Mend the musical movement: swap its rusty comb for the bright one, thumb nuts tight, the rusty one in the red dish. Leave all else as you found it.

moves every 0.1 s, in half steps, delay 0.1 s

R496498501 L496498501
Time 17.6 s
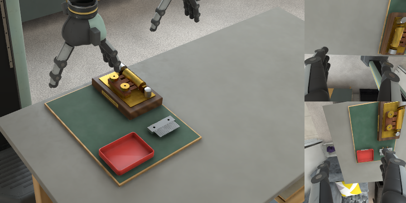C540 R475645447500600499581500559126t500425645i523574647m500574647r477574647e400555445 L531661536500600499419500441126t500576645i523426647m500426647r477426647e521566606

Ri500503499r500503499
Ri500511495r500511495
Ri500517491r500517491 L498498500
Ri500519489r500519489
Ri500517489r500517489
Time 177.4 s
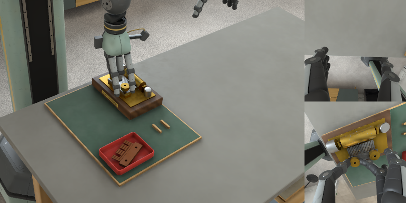C540 R490685497502600497535496406018t500481645i523577645m500516646r477577645e440566467 L565661561500600499419500441126t500576645i523426647m500426647r477426647e555566631

R498500499504614501500
R498500500502614500500
R498500500500616500500
R496500501500616500500
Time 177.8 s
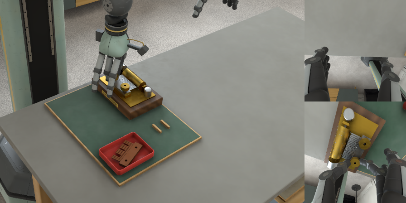C540 R490685497500600500453500412018t500481645i523577645m500516646r477577645e438572462 L565661561500600499419500441126t500576645i523426647m500426647r477426647e555566631

R496500501500616500500e497526488
R498500500500614502500
R498500500499614502500
R498500500498614500500
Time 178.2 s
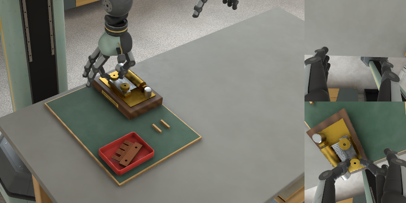C540 R490685497499600500402500479018t500481645i523577645m500516646r477577645e437578458 L565661561500600499419500441126t500576645i523426647m500426647r477426647e555566631

R496500501500614500500
R498500500500614500500e496526491
R498500500500616502500e500508498
R498500500500616502500e500500500
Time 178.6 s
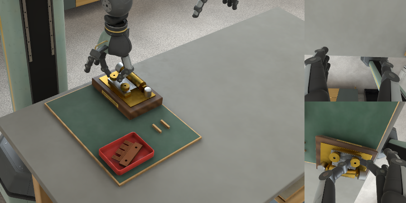C540 R490685497500600501420499561018t500481645i523577645m500517646r477577645e435585456 L565661561500600499419500441126t500576645i523426647m500426647r477426647e555566631

R498500500505614503500
R498500499509614504500
R498500499509614502500e482516486
R498500500504616501500e488500493
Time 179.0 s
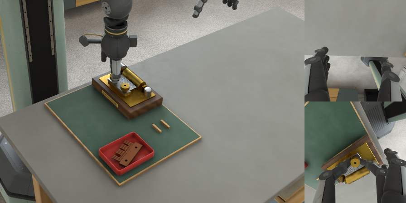C540 R490686497500600506495494600018t500481645i523577645m500517646r477577645e433588454 L565661561500600499419500441126t500576645i523426647m500426647r477426647e555566631

R498500500502614501500
R498500500502614500500e487522489
R498502500501614498500
R498502500501614498500
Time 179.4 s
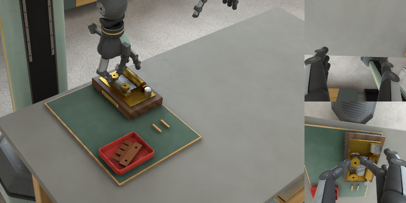C540 R490685497506600506572492569018t500481645i523577645m500517646r477577645e430590451 L565661561500600499419500441126t500576645i523426647m500426647r477426647e555566631

R498500500501612498500e500518498
R498502500500612498500e510492506
R498502500500612498500e518484512
R500500500500610500500e522486515
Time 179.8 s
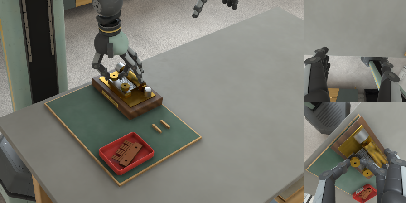C540 R490686497510599499599490492018t500481645i523577645m500517646r477577645e430593451 L565661561500600499419500441126t500576645i523426647m500426647r477426647e555566631

R500500498500570500500
R500502498498526500500
hold
R498500499500500498500
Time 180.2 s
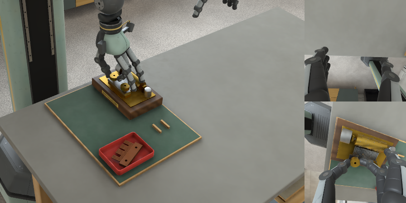C540 R490686497509600495587490451018t500481645i523577645m500517646r477577645e433591453 L565661561500600499419500441126t500576645i523426647m500426647r477426647e555566631

R498500499500500498500
hold
Rt500507498m500489497
R498500499500494500500t500503499m500496499
R498500499500488500500t500499500m500501500
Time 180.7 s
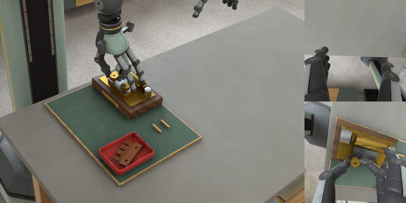C540 R490686497509599495587489451018t500481645i523577645m500517646r477577645e433591453 L565661561500600499419500441126t500576645i523426647m500426647r477426647e555566631

R498500499500482500500
R498500499500472500500t500499500
R498498499500440498500t500499500m500501500e491486498
R498498499500404498500t500497500m500503500
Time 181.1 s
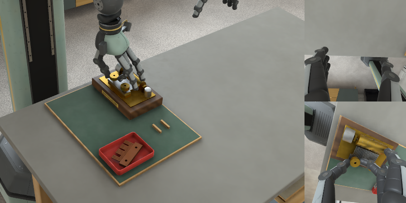C540 R490686497510599497592490463021t500479645i523577645m500518646r477577645e432591452 L565661561500600499419500441126t500576645i523426647m500426647r477426647e555566631

R498498499500386500500t500496500m500505500
R498498500500384502500t500496500e496480501
R498498500499384502500i500510495r500510495
R500498500499384502500t500499500i500514492r500514492
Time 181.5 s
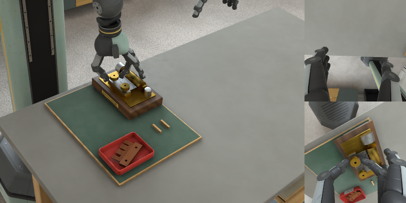C540 R490686497509600504591490540029t500476645i523577645m500522646r477577645e429587452 L565661561500600499419500441126t500576645i523426647m500426647r477426647e555566631

R498498500498384500500i500514492r500514492e517474516
R498498500498382500500i500513491r500513491
R498498500498382499500i500510493r500512492
R499498502496384499500i500508494r500510492e526466528
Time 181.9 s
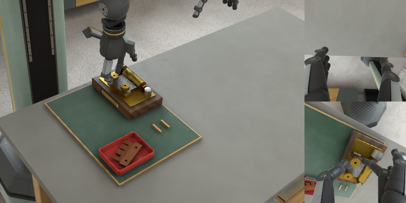C540 R490686497502600507528493596031t500475645i523592637m500524646r477592637e433581455 L565661561500600499419500441126t500576645i523426647m500426647r477426647e555566631

R499498502493384498500i500505496
R498498500490384494500i500504497
R496498501495384495500i500503498e515466525
R496498501500384498500r500501499
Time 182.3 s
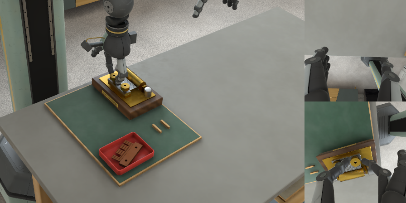C540 R490686497499600501444498583031t500475645i523600631m500524646r477601630e437574461 L565661561500600499419500441126t500576645i523426647m500426647r477426647e555566631

R498498500500382498500i500501499
R498498500501382498500e508470525
R498498500502382500500
R496498501500384498500
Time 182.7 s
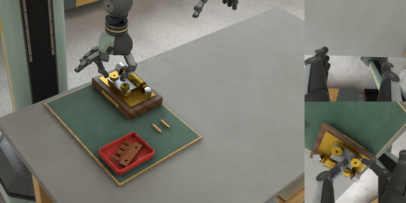C540 R490686497500600500400500509031t500475645i523602629m500524646r477602629e439567466 L565661561500600499419500441126t500576645i523426647m500426647r477426647e555566631

R498498500500384498500
R498498499500384498500e511472528
R498498500502384500500
R498498500502382500500
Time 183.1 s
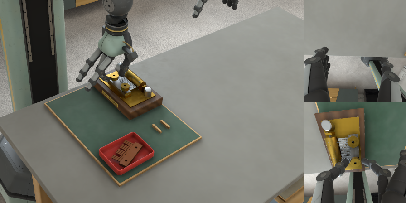C540 R490685497500600499429500429031t500475645i523602629m500524646r477602629e441560471 L565661561500600499419500441126t500576645i523426647m500426647r477426647e555566631

R498500500500384498500e505494511
R496498501498384499500e501508496
R496498501493384498500
R496498501490390494500
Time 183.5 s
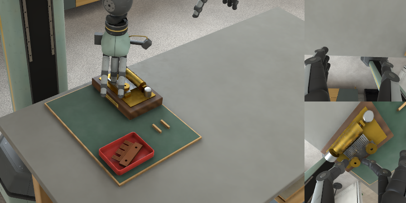C540 R490686497500600499510499401031t500475645i523602629m500524646r477602629e442558474 L565661561500600499419500441126t500576645i523426647m500426647r477426647e555566631

R497498503493428496500
R497498503498472499500
hold
R498500499500500500500
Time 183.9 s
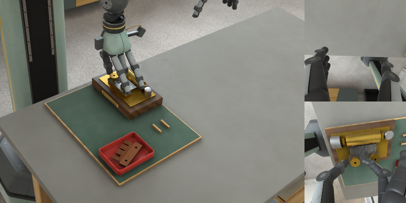C540 R490685497504600495560493420031t500475645i523602629m500524646r477602629e443555478 L565661561500600499419500441126t500576645i523426647m500426647r477426647e555566631

Rt500501500m500499500
R498498500500506500500t500505500m500496500
R499498502500512500500
R499498502502518500500t500505500m500496500
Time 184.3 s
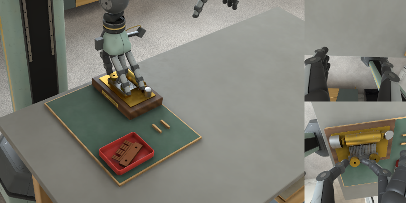C540 R490685497504600495559493419029t500476645i523602629m500523646r477602629e443555478 L565661561500600499419500441126t500576645i523426647m500426647r477426647e555566631

R498498500502524501500t500505500m500496500
R498498499507558502500t500502500m500498500
R498500499509594504500t500505499i500498502m500493498r500498502
R498500499507612502500t500508497i500495504m500488495r500496504
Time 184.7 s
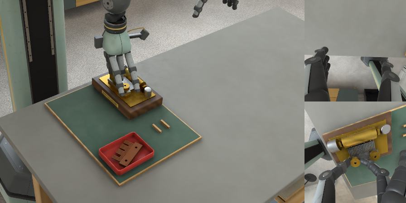C540 R490685497502600497536496407021t500480645i523602629m500519647r477602629e443557475 L565661561500600499419500441126t500576645i523426647m500426647r477426647e555566631

R496500499502618501500t500509497i500494505m500486495r500494505
R496500501500618500500t500510496i500494505m500486495r500494505e494528477
R496498501498618500500i500494505r500494505
R496498501499616502500i500493505r500494505
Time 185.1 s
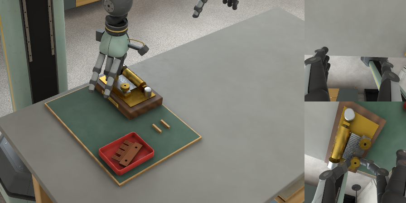C540 R490686497500600500452500412018t500481645i523597633m500517646r477597634e440564468 L565661561500600499419500441126t500576645i523426647m500426647r477426647e555566631

R496498501500618502500i500493504r500493505
R496498501500616500500i500493504r500493505
R496498501498618500500i500493504e496528483
R497498503498616500500i500493504r500495503
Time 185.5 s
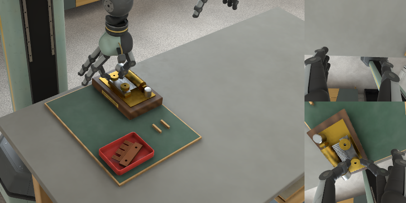C540 R490686497500600500402500480018t500481645i523589639m500517646r477590639e438571463 L565661561500600499419500441126t500576645i523426647m500426647r477426647e555566631

R497500503500618500500i500494503r500498501
R499498502500618500500i500494503e494528485
R498498500500618502500i500495503r500498501
R498498500505618503500
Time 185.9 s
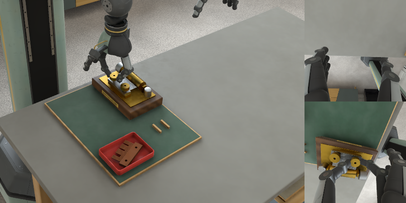C540 R490685497500600501422500563018t500481645i523582643m500517646r477586641e437577459 L565661561500600499419500441126t500576645i523426647m500426647r477426647e555566631

R498498500509616504500e482532478
R498500500509618504500i500498501r500497501
R498500500504618501500
R498498500502618500500
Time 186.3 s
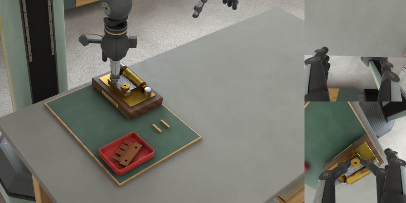C540 R490686497500600506499494600018t500482644i523578645m500517646r477584643e433584454 L565661561500600499419500441126t500576645i523426647m500426647r477426647e555566631

R498498500502618500500r500496502e484526486
R498500500504616499500
R498500500503618497500
R498500500501618496500e497520497
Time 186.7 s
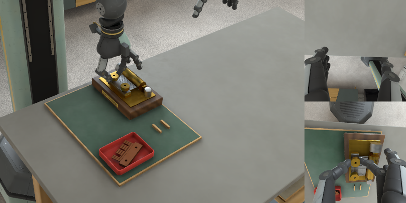C540 R490686497506600506576491564018t500482644i523578645m500518646r477580644e429591451 L565661561500600499419500441126t500576645i523426647m500426647r477426647e555566631

R498500500500618498500
R500500500498616500500e519504510
R500500498498610500500e525482516
R500500498498576499500
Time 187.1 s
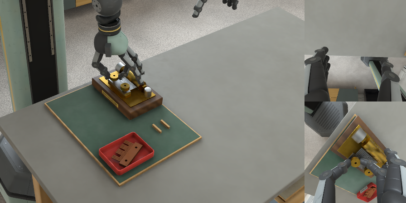C540 R490686497510599499598490483018t500482644i523578645m500518646r477579645e430594451 L565661561500600499419500441126t500576645i523426647m500426647r477426647e555566631

hold
R497500497500506500500
hold
R498498500
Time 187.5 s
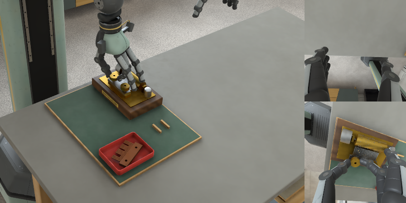C540 R490686497509599495587489451018t500481644i523578645m500517646r477579645e433592453 L565661561500600499419500441126t500576645i523426647m500426647r477426647e555566631

hold
hold
hold
hold
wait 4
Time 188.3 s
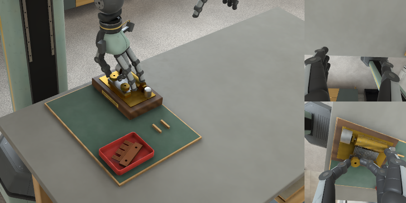C540 R490686497509599495587490452018t500481644i523578645m500517646r477579645e433592453 L565661561500600499419500441126t500576645i523426647m500426647r477426647e555566631

R498500499500494500500t500505499m500492498
R497500497500488500500t500501500m500499500e498484500
R497500497500482498500t500499500m500501500e499472504
R498500499500472498500
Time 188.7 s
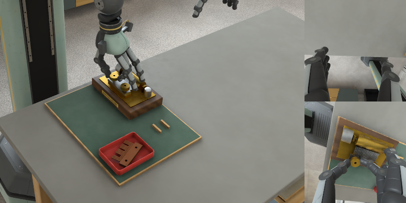C540 R490686497509599496590490457020t500480645i523578645m500518647r477579645e433590453 L565661561500600499419500441126t500576645i523426647m500426647r477426647e555566631

R498500499502438500500t500499500m500501500e489486497
R498500499502402500500m500501500
R498498499500386500500t500496500m500504500
R498496500500382500500t500496499m500505499e497478503
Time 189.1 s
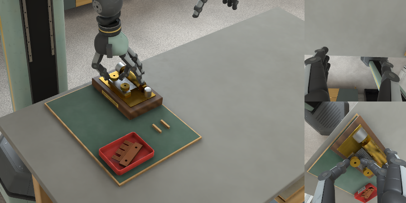C540 R490686497510599501599490509023t500479645i523578645m500520647r477579645e430586452 L565661561500600499419500441126t500576645i523426647m500426647r477426647e555566631

R498496500499382502500t500497499i500503499r500503499
R500498500497382503500t500498500i500513493m500502500r500513493
R500498502498384500500i500517490r500517490
R498498500500384500500i500517489r500516489
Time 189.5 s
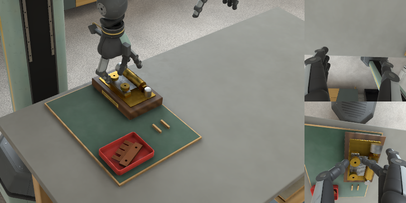C540 R490686497504600506555493583031t500475644i523584642m500524646r477586642e431581454 L565661561500600499419500441126t500576645i523426647m500426647r477426647e555566631

R496498501498384499500i500513491r500512491
R496500501493382498500i500509493r500507494
R499498502491382496500r500507494e527466532
R499498502493382496500i500502498r500504496
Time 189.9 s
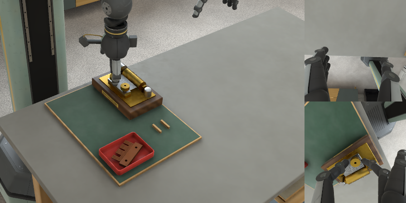C540 R490686497500600504472496596031t500475645i523601631m500524646r477599633e435576458 L565661561500600499419500441126t500576645i523426647m500426647r477426647e555566631

R498498500495384497500i500502498r500504497e515466527
R496498499500384498500i500503497
R496498501500384498500
R498498500500384498500r500501499e510470524
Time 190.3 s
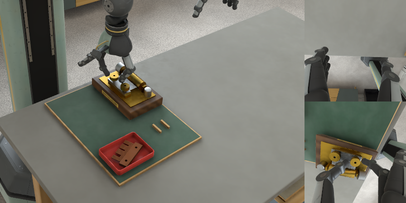C540 R490686497499600500408499539031t500475645i523600631m500524646r477602630e439569464 L565661561500600499419500441126t500576645i523426647m500426647r477426647e555566631

R498498500502382500500
R498498500502382500500
R498498500501384498500e509472529
R498498500500384498500
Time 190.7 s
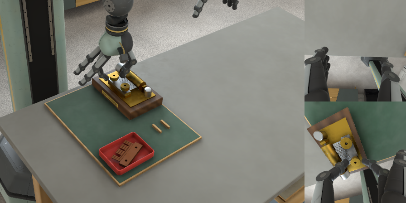C540 R490686497499600500411499454031t500475645i523600631m500524646r477603629e441563469 L565661561500600499419500441126t500576645i523426647m500426647r477426647e555566631

R498498500500384498500
R496498501500384498500
R496498501500384498500e501498504
R496500501498384499500e498516486
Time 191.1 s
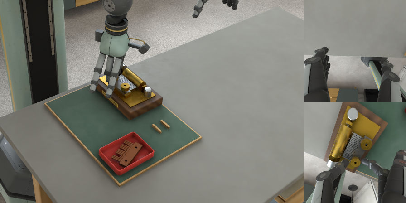C540 R490685497500600499479499402031t500475645i523600631m500524646r477603629e443557476 L565661561500600499419500441126t500576645i523426647m500426647r477426647e555566631

R496500501493382498500e502506500
R498498500491392496500
R499496502493430496500
hold
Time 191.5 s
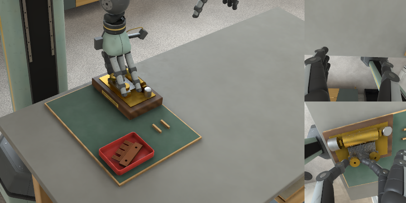C540 R490686497504600495556494417031t500475645i523600631m500524646r477603629e443557476 L565661561500600499419500441126t500576645i523426647m500426647r477426647e555566631

hold
hold
R498500499500500500500
hold
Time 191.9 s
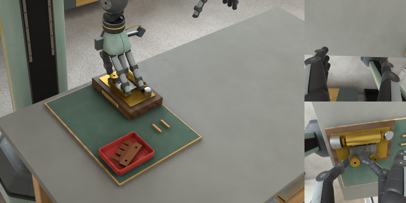C540 R490686497505600495560493420031t500475645i523600631m500524646r477603629e443556477 L565661561500600499419500441126t500576645i523426647m500426647r477426647e555566631

R498498500500504500500t500503500i500502498m500497500
R498498500500510502500t500504500m500496500
R498498499500514502500t500504500m500496500
R498500500502520501500t500504500i500503497m500496500
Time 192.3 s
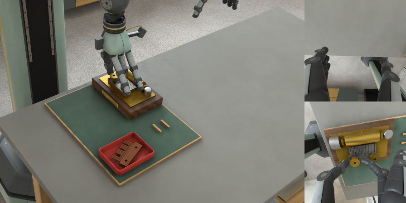C540 R490686497503600495556494417026t500477645i523599632m500521646r477603629e443556477 L565661561500600499419500441126t500576645i523426647m500426647r477426647e555566631

R498500500504544501500t500504500m500496500
R498498499509582502500t500501500i500503497m500498500
R498498499509608502500t500504499i500501499m500494498r500496503
R498500499504616501500t500507497i500498502m500488495r500494505
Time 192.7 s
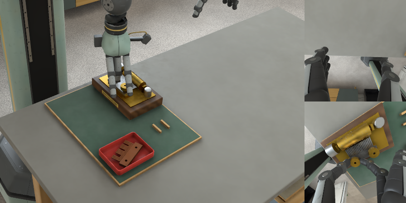C540 R490685497501600499515499401022t500479645i523599632m500518647r477602629e442559473 L565661561500600499419500441126t500576645i523426647m500426647r477426647e555566631

R498500500500618502500t500509497i500495504m500488495r500494505e496526478
R498498500500616502500t500510497i500494505m500487496r500494505
R496498501498616500500i500494504r500494505
R496498501498618500500i500495503r500493505
